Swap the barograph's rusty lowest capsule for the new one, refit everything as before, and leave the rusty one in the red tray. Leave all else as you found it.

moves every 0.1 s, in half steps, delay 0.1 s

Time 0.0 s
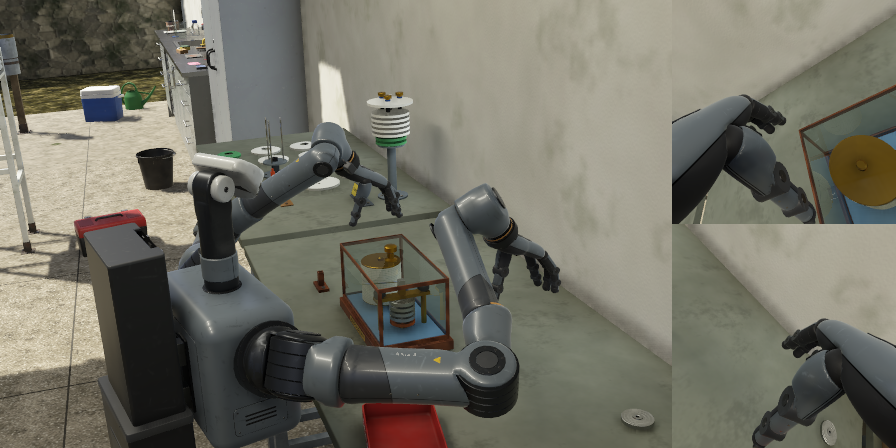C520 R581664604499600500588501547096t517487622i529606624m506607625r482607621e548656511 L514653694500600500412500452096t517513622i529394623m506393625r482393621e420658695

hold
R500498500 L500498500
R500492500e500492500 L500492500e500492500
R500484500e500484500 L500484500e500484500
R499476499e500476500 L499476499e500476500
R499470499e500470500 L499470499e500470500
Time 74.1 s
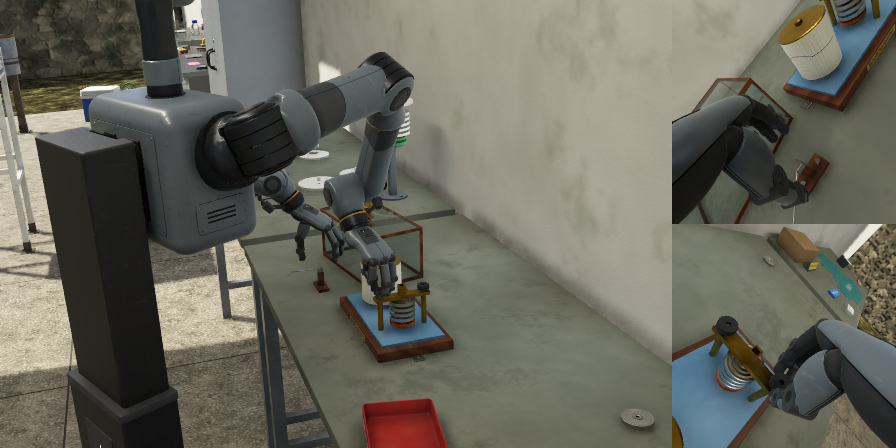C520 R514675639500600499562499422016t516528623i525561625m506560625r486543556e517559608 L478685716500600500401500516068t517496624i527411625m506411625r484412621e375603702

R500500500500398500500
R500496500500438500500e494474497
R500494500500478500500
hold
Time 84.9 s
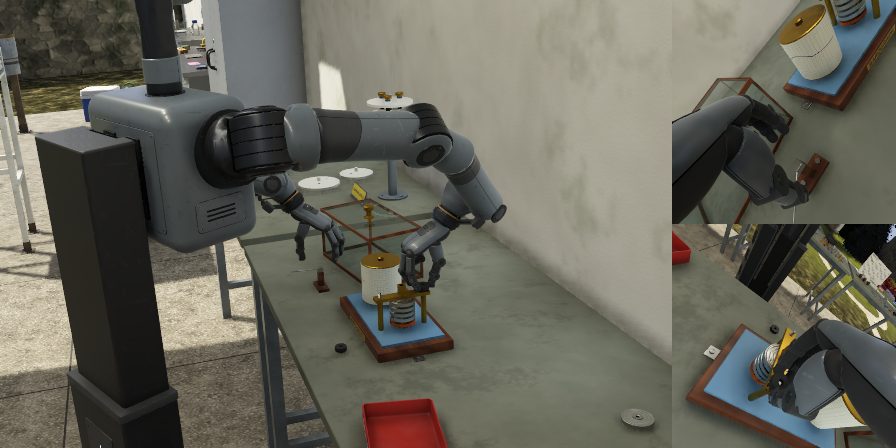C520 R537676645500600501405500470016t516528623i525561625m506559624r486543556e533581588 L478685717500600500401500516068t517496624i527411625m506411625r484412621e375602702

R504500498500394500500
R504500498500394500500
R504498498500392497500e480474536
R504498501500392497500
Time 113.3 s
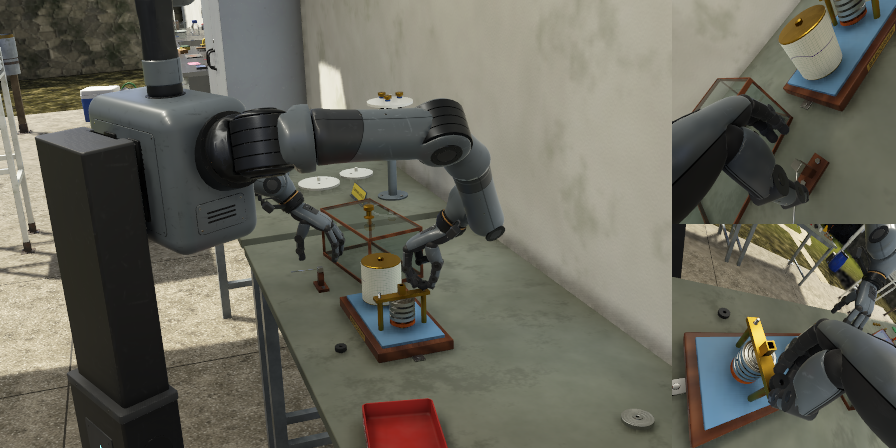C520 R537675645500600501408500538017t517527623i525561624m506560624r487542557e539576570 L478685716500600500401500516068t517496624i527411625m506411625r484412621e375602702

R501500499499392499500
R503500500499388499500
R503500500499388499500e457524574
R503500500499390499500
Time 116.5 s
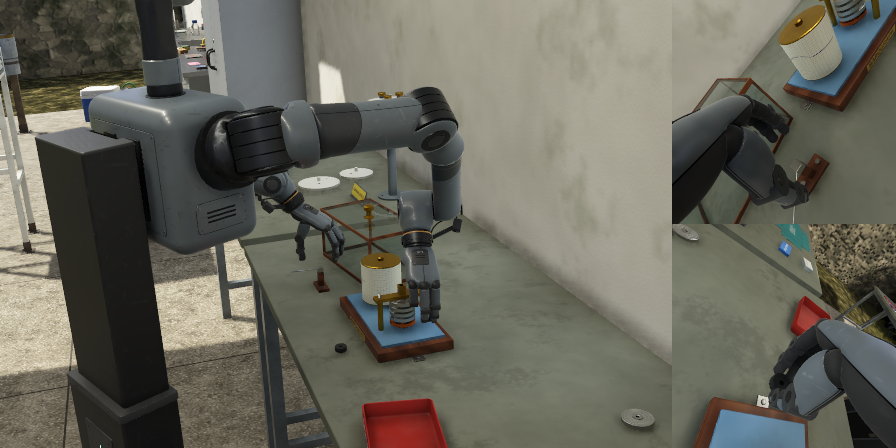C520 R538683618500600500489499401017t516527623i525561624m506560624r487542557e534573585 L478685716500600500401500516068t517496624i527411625m506411625r484412621e375602702

R501552439500590500500e516542441
R500554443501588501500
R500556449501578501500
R499556459501562499500
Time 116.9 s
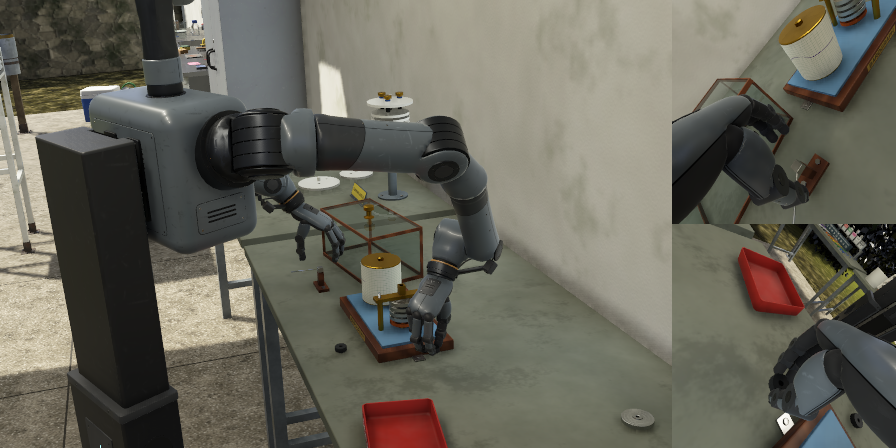C520 R538695605499600499429499430017t516527623i525561624m506560624r487542557e538583571 L479685716500600500401500516068t517496624i527411625m506411625r484412621e375602702

R500546476501536499500
R498530493
R499514501
R500504503
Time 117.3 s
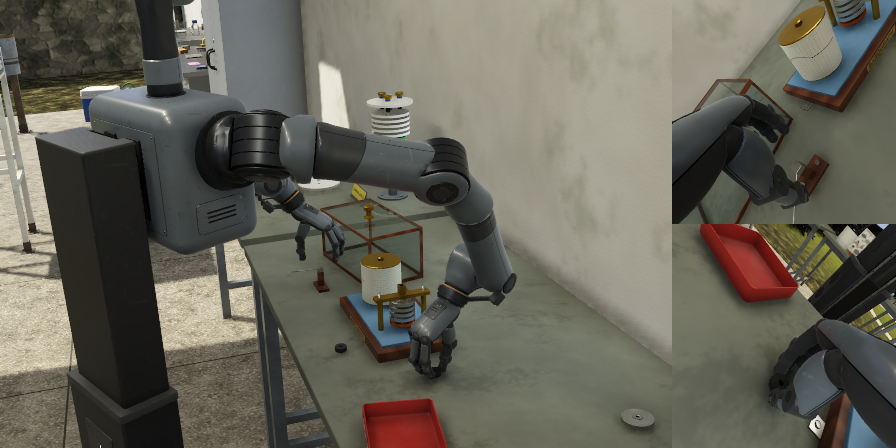C520 R538703601500600500415499447016t516527623i525561624m506560624r487542557e538590565 L479684716500600500401500516068t517496624i527411625m506411625r484412621e376602702

R500502500500500500500
hold
Rt501515496i499492497m500492497r500501499
Rt500505499i500497499m500497499r500501500
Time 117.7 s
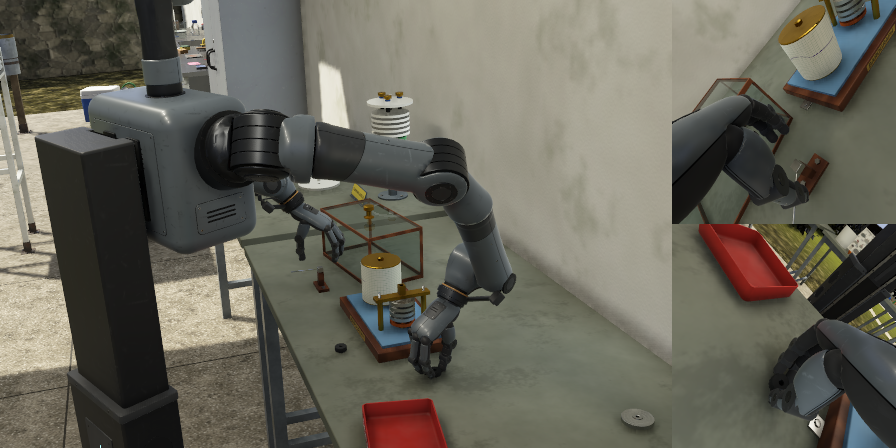C520 R538703601500600500415500448016t516527623i525561624m506560624r487542557e538591565 L478685716500600500401500516068t517496624i527411625m506411625r484412621e375602702

R500500500t500499500i500501500m500501500r500499500
Rt500499500i500502500r500499501
Rt500499500i500502500m500502500
Rt500498500i500502500m500503500
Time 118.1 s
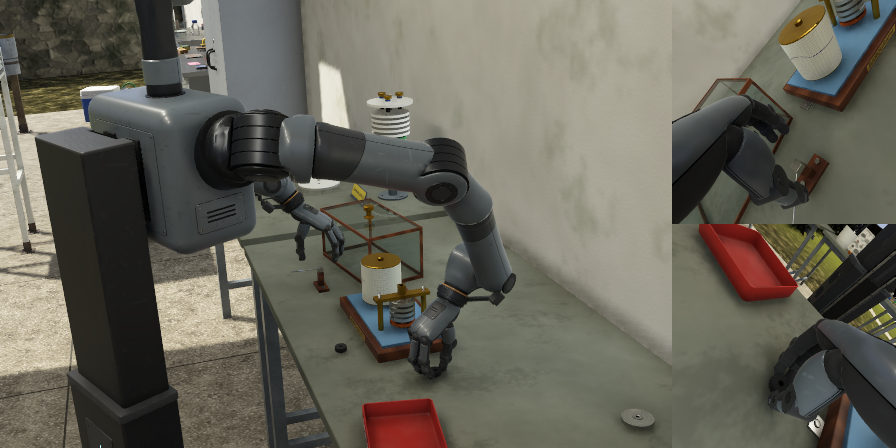C520 R538703601500600500415500448021t516525624i525563624m506561624r487542557e538591565 L478685716500600500401500516068t517496624i527411625m506411625r484412621e375602702

R500496500t500495500i501507500m500508500r500500501
R499476501500502500500t501496500m500509500r500499505
R498452509500512500500t501499500m500506500r500498506
R493436529500542503500t501502500r500499506
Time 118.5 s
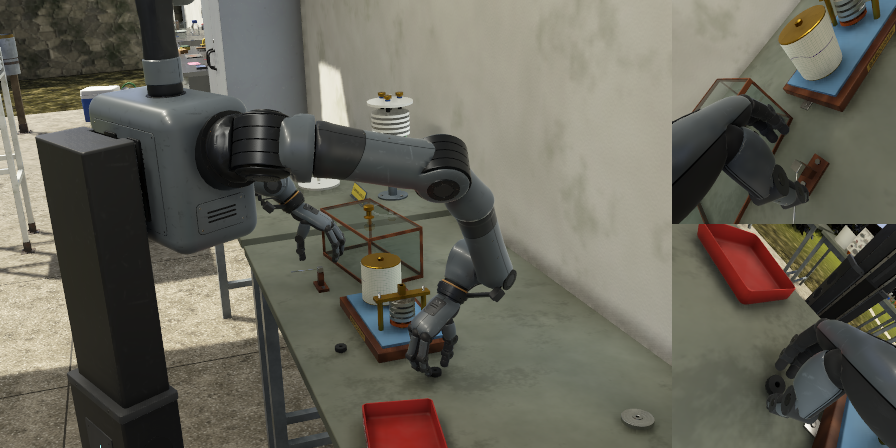C520 R538700601500600500414500449032t516521624i526569624m506569624r487541560e538589564 L479685716500600500401500516068t517496624i527411625m506411625r484412621e375602702

R487428547499572504500r500500504
R484430556499588504500i500501500r500500503
R483436557500594506500e503468446
R483442560502596507500e500468446
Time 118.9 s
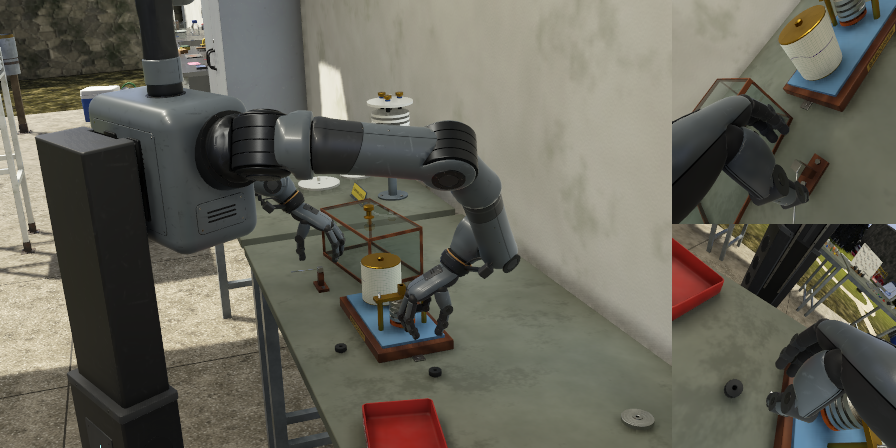C520 R535685612498600500400498501031t517523623i526570624m506570624r487540566e540581556 L479685716500600500401500516068t517496624i527411625m506411625r484412621e375602702

R482444562505598507500
R482448562506598505500
R482452559504596504500
R482458559504598504500
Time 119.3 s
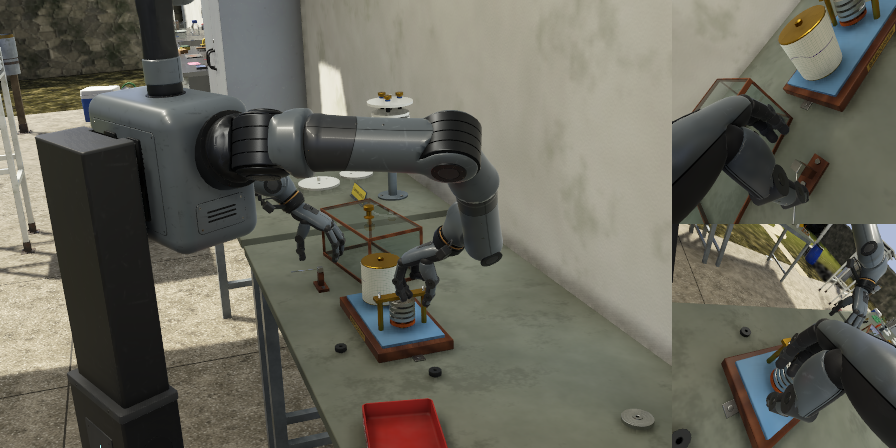C520 R532673625495600505427494568031t517523623i526571624m506570624r487540566e539575543 L479685716500600500401500516068t517496624i527411625m506411625r484412621e376602702

R482462562507598504500
R482474559507592501500
R483490552506582500500
R487518535506554500500
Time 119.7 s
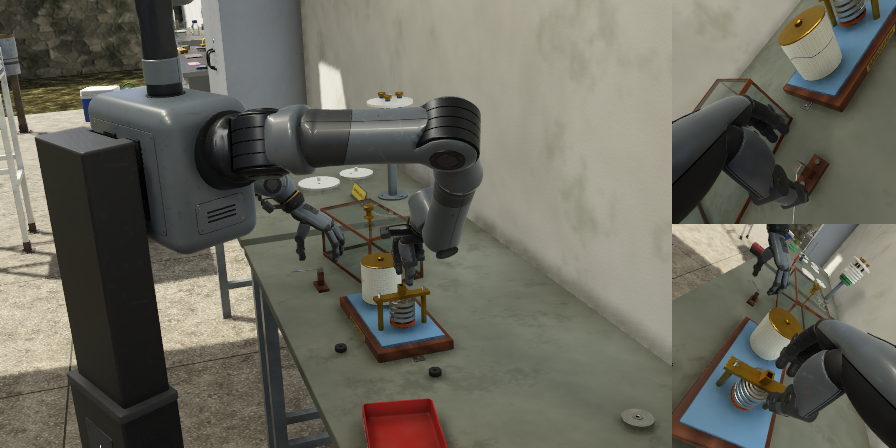C520 R528666638499599510488490599031t517523623i526571624m506570624r487540566e538568538 L479684716500600500401500516068t517496624i527411625m506411625r484412621e376602702

R494544516503528500500
R499548504
R500536500
R500520497
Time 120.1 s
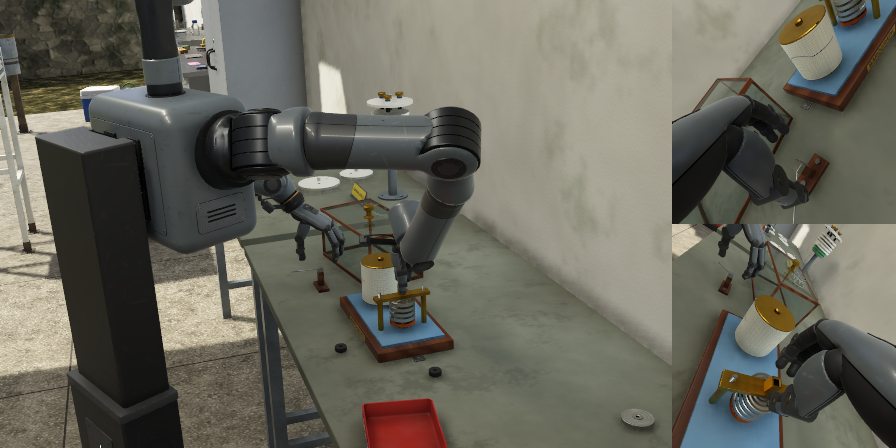C520 R527674642501599512507488599031t517523623i526571624m506570624r487540566e539573543 L479685716500600500401500516068t517496624i527411625m506411625r484412621e375602702

hold
hold
hold
hold
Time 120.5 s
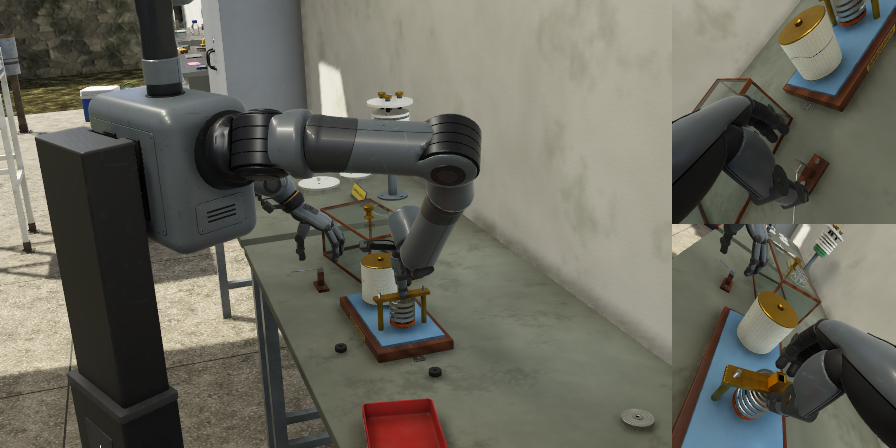C520 R527676641501599512507488599031t517523623i526571624m506570624r487540566e539576543 L478685716500600500401500516068t517496624i527411625m506411625r484412621e376602702

hold
Rt500505500i500496500m500496500
hold
Rm500496500
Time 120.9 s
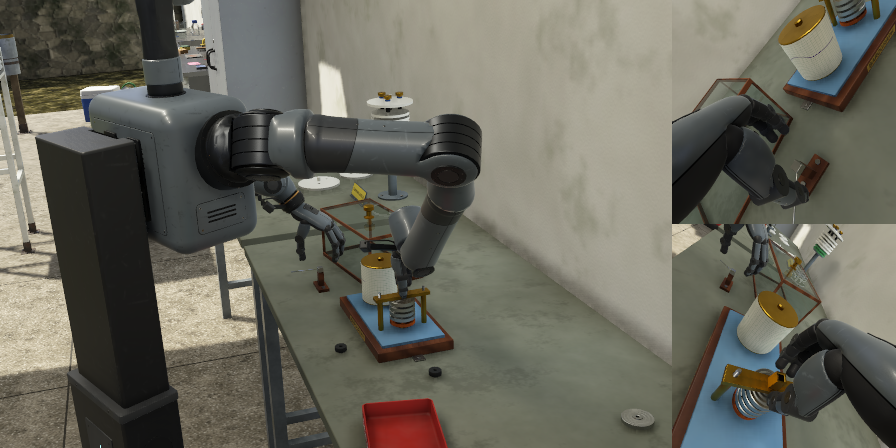C520 R527676641501599512507488599027t517525624i526569624m506568624r487540566e539576543 L479685716500600500401500516068t517496624i527411625m506411625r484412621e376602702

Rt500504500i500496500m500496500
Rm500496500
Rt500504500i500496500m500496500
Rt500504500i500496500m500496500
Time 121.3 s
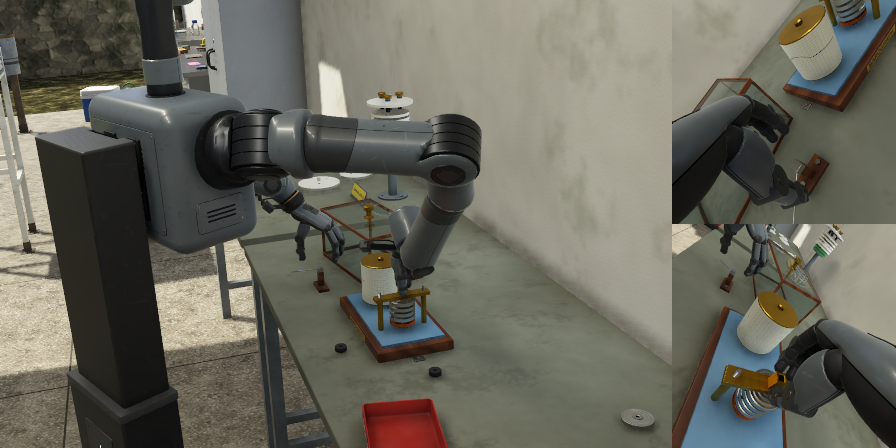C520 R527676641501599512507488599017t517530624i525565624m506563624r487540566e539576543 L479685716500600500401500516068t517496624i527411625m506411625r484412621e376602702

Rt500504500i500496500m500496500
Rt500504500i500496500m500496500
Rt500504500i500496500m500496500
Rt500499500i500501500m500496500
